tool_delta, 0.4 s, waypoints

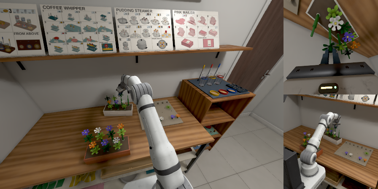R -218 534 800, -38 87 32, -62 1 -78, 12. Base. Camera 765, 0 56 83, 100 0 0

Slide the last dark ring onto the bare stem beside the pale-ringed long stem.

R509500517500500500488 B500500500
